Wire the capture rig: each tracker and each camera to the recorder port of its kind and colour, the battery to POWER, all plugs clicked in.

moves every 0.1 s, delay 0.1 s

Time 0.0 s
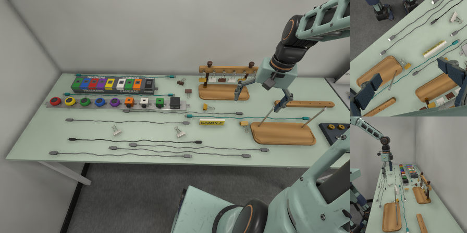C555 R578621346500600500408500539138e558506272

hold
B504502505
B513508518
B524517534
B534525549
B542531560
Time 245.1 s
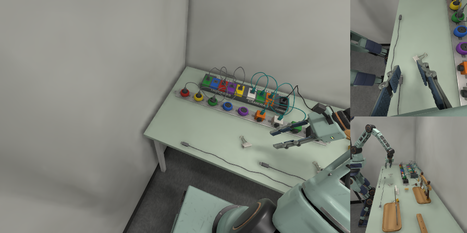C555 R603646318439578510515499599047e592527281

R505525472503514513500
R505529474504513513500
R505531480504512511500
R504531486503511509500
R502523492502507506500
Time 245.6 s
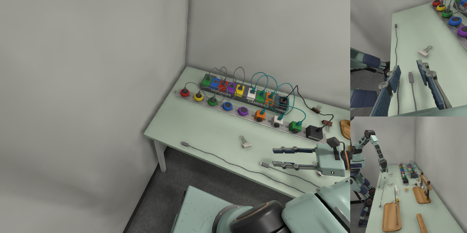C555 R606659306428562529537499593047e610542272

R500513497501503502500
R500506500500501500500
hold
hold
hold
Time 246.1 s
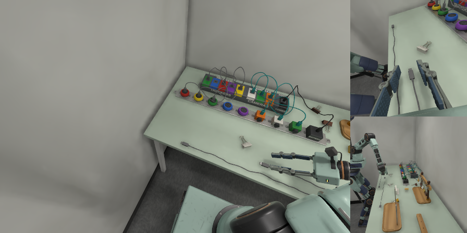C555 R606666304426557536544500590047e615549269

R499502500500499500487
R499506500500499500477
R499510500500498500500
R499513501500498500500
R499516501500498500500
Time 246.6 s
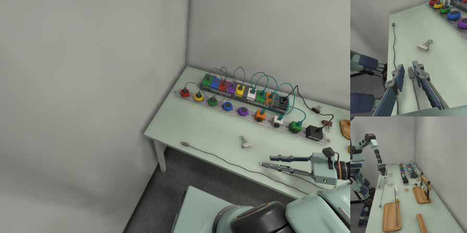C555 R606668304426557534542500591026e616551270

R500517500
R500516500
R500513500
R500509500
R500505500
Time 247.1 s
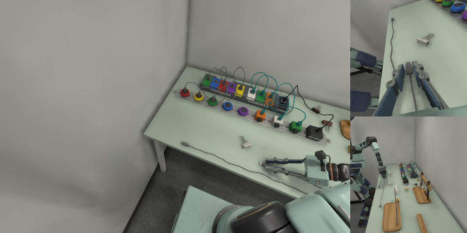C555 R606677304425557533540500592024e619558271

hold
hold
R500500500500500500476
hold
hold
hold
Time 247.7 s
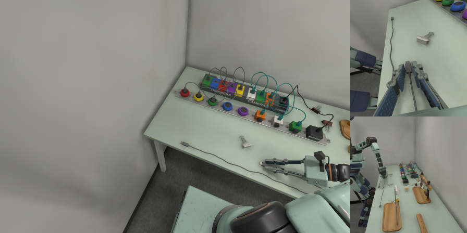C555 R606678304425557533540500592016e619559271

hold
hold
hold
hold
R500495500500499499500
R499487500499498498500
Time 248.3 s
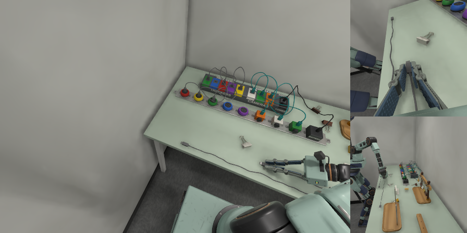C555 R605678304425557533540500592015e619559271

R498472502498496496500
R496459503498493494500
R492450504497491492500
R488447505497489491500
R484448507497488490500
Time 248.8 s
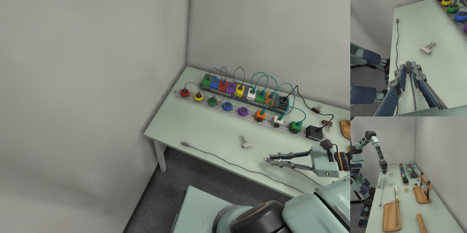C555 R604661305428565524532499595015e608541274

R481449508497488490500
R477451509498489490500
R474453511498489490500
R470456513498489490500
R468458516499489490500
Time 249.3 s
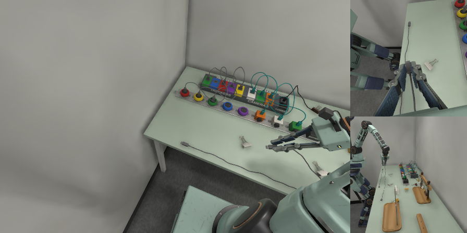C555 R594636309439579509513499599015e581516273

R466462519500489490500
R464465523500489490500
R464469527501489490500
R464472531501489490500
R465477535502489490500
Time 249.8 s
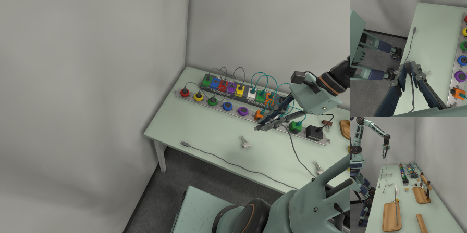C555 R575614321458591496491500600015e558504265

R467481539502489490500
R470486543503489490500
R473490546504489490500
R477494550505489490500
R481498551505488489500
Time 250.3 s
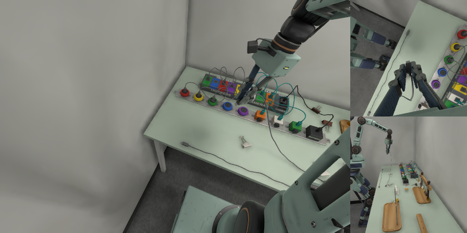C555 R558604344478597492470501595015e550504270

R485502553506488489500
R488506555507488489500
R493510554507488490500
R497513554508488490500
R500516554508487489500
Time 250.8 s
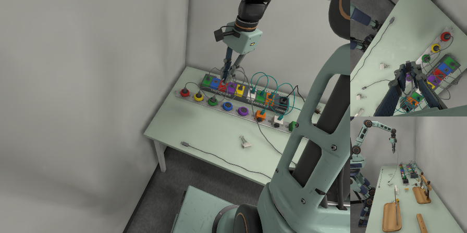C555 R550605372499600499449501586015e548512288

R503519553509487489500
R506524552510487490500
R509527550511487490500
R511531547511487491500
R512534545511486491500
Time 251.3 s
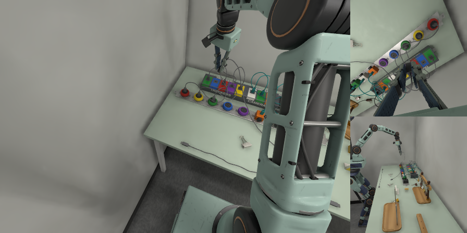C555 R551615398515598514432500573015e544525305

R514539541511487491500
R514541536512487492500
R514543530512487493500
R513544524511488494500e502518513
R511540518509491495500
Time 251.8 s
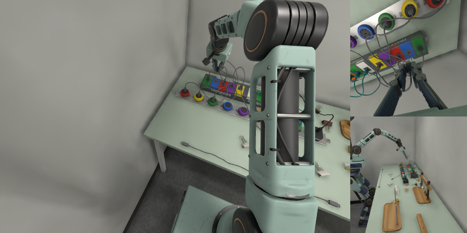C555 R557635420524590537416500555015e542537315

R509535512507493497500
R506527507505495498500
R506520504503497498500
R504512502
R503507501
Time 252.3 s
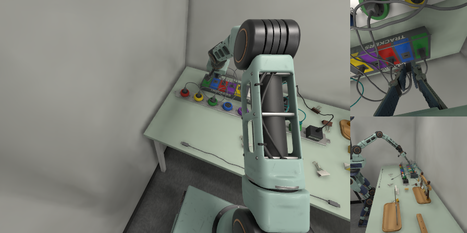C555 R561653428524582551409500542015e541545321

R501503500
hold
hold
hold
R501502500
R501505499500499500500
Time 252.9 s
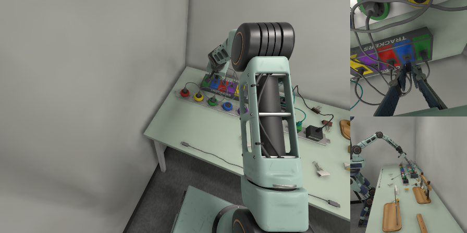C555 R561656429524582552409500542015e540547321

R501507499
R501508499
R500508500
R500507499
R500505499
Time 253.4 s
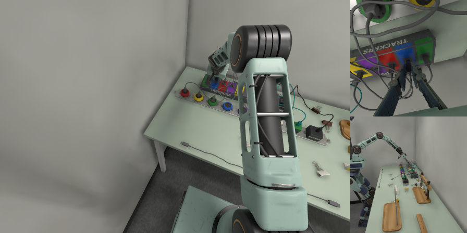C555 R562659428524582552409500541015e540548322

R500506499
hold
R500507499
R500507499499500501500
hold
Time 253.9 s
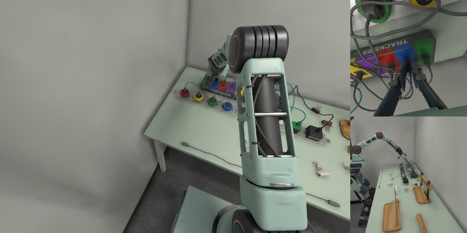C555 R562660429524581553409500541015e539549323

hold
R500508498
R501510498
R501515497
R501520496496501500500
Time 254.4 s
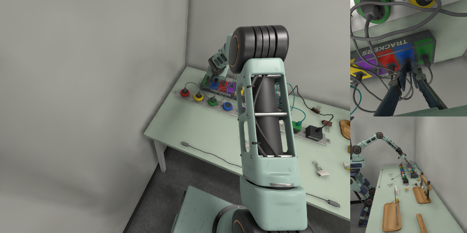C555 R562660429523581554409499541015e539549323

R501524495494501501500
R502527494
R502528493494500501500
R502523494
R501517495495501500500
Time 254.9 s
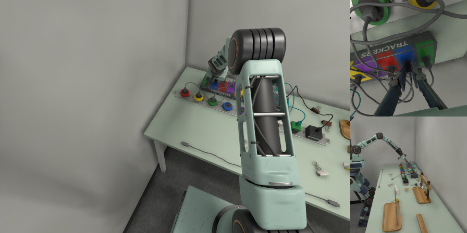C555 R562662430523581554409499541015e540550324

R501511496497501500500
R501506498498500500500
R501503498499500501500
R501502499
hold
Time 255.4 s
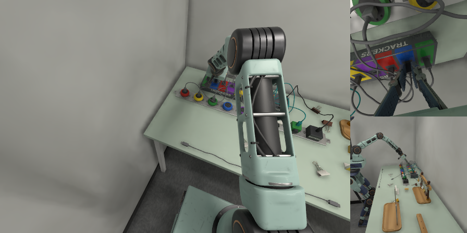C555 R561662429523581553409499541015e539550323

hold
R501501499500500500500
R501500500500500500515
R501499500500500500500
hold
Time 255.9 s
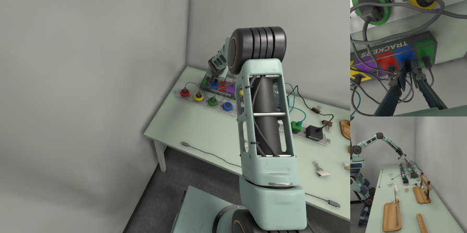C555 R562662429523581553409499541015e539550323

R499499501
hold
R499498499
R498495496
R497487493
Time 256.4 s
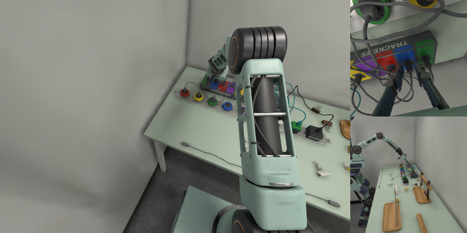C555 R562661429523581553409499541030e539549323

R496479490500499500503
R496472488499499500500
R497466487497498501506
R503462486493496503500
R511461483490493504503
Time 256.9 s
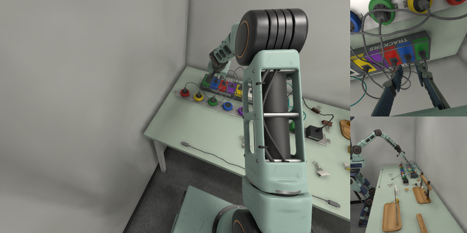C555 R560649423522582553408499539036e541538316

R518463477487491504500
R522466470485489505503
R525472466485489505500
R527478463485489504503
R527482462484489503500
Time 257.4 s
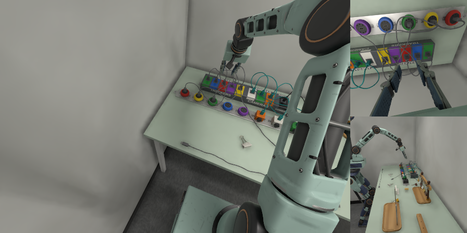C555 R568632411510592537403500526043e563529305

R527486461484490503503e524502490
R528490461484490502500e521504493
R529493460484490501503
R528495460484489501500
R529496460483489500504
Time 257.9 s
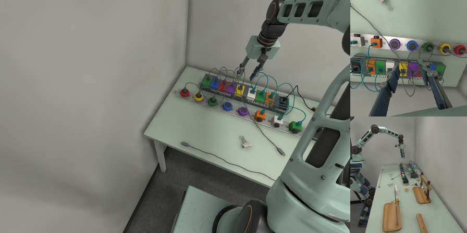C555 R583623388500600508400500505052e574528299

R528498461483490499500
R527500461484490498503
R527503460484490498500
R527505461484490497503
R527506462485490496500
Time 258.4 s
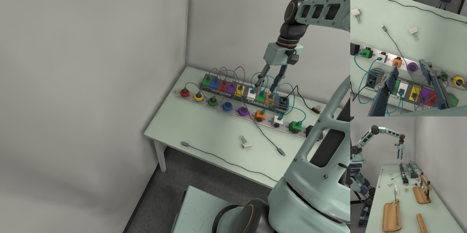C555 R597622369502598482401500487059e578530298

R526508462485490496500
R525510461485490496500
R525513462485490495500
R524515463485490494500e504505502
R522518464485490494503e504506503
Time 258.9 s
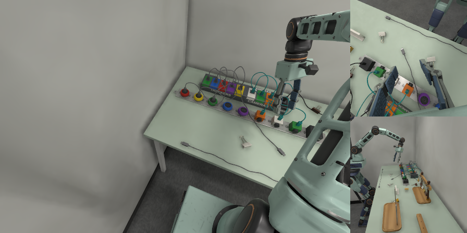C555 R612627345516588455406500467063e580532298

R521522466486490493500e503508506
R520527467486489492500
R518532471487489492500
R515536475487490492500
R510538482489491493500
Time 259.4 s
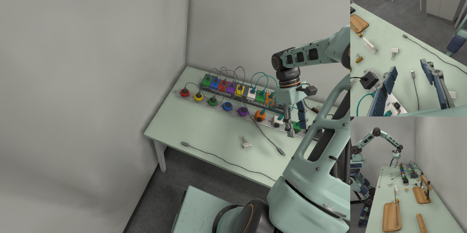C555 R623640327536570439414500449066e582537302

R506536488491493494500
R503526494495495496500
R501515498
R500506499500499499500
hold
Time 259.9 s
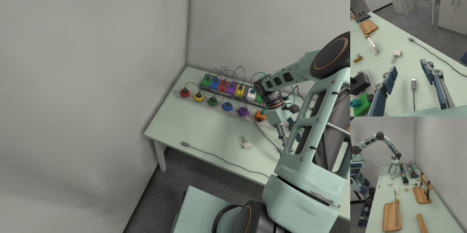C555 R626655321549558435420500440066e581548310

hold
hold
R499505502500500500486
R499511503500499500472
R498518505
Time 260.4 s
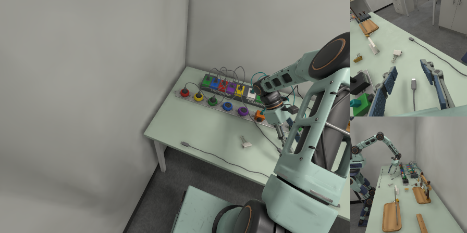C555 R626657321550557435421500439065e581549311

R497523507500498501470
R496526509500497501500
R497526508500497500500e501520508
R498525505
R499521503501499500500
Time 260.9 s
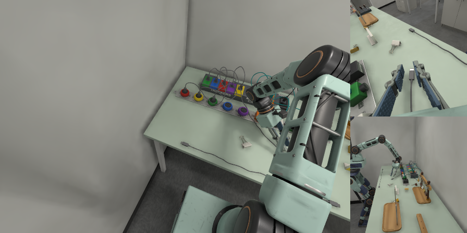C555 R625668324552557437423499437028e581559316

R499516502
R499512501
R500508500
R500505500
hold
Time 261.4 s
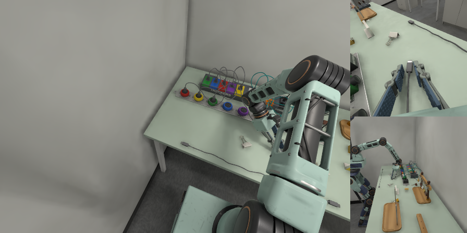C555 R624677326553558437423500436028e581566318

hold
R500501500500500500490
R500501500500500500490
R500501500500500500490
R500501500500500500482
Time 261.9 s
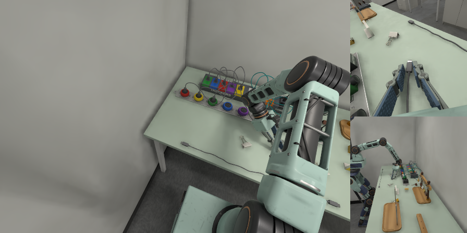C555 R624678326553557437424500436018e581566319

hold
hold
hold
hold
R500496500501500501500
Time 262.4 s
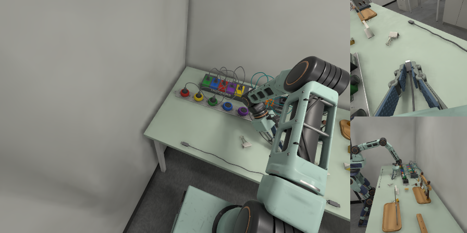C555 R624678326553557437424500436015e581566319

R500490500502501502500
R500477501504503503500
R499466504506506505500
R497459506509509507500
R495457508511511508500e512462472
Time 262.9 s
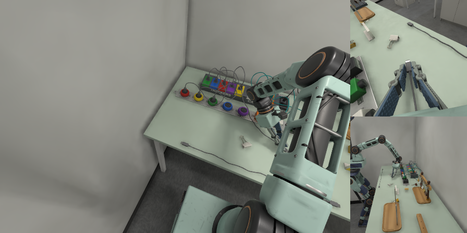C555 R624669326548563439421500439015e582556314

R492459511512511509500
R490461514512511508500
R486464517512511508500
R484467518513511507500
R482471520513511506500
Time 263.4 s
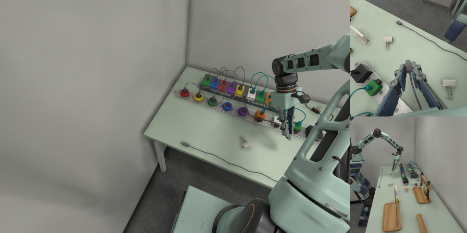C555 R619647333525582448410500456015e586538300

R480475521513511506500
R478479522514511506500
R478482523515511505500
R476485524515511504500
R476489524514511504500
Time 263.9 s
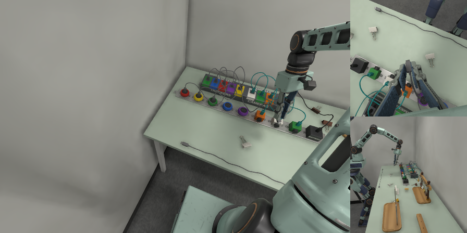C555 R608634345508595469403500475015e584528291

R475492524514511503500
R475496524515511503500e495489487
R475499525515511502500e495490488
R475502525515511501500
R475505525515511501500
